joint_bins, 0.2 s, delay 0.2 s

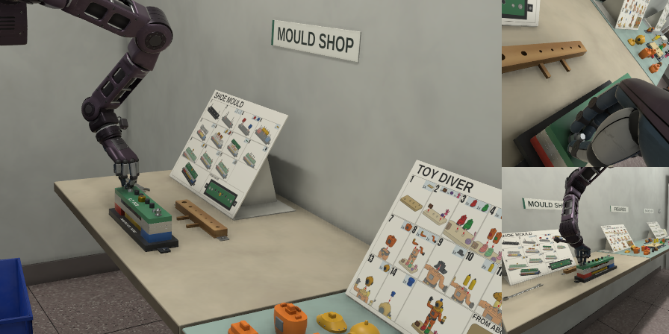R joints 73 11 -146 101 62 -77 -165, 323 -150 87, 0 0 -100, 11 -99 0, 7, tips 12 28 104, 20 46 105, 5 48 105, -8 34 54, -18 33 49. Torso joints 854. Base. Camera -592 -1534 594, 67 69 -27, 72 -69 4

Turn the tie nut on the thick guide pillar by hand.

124 138 148 108 168 128 147 0 128 128 128 128 128 128 128 128 128 127 128 127 128 128 128 127 128 128 128
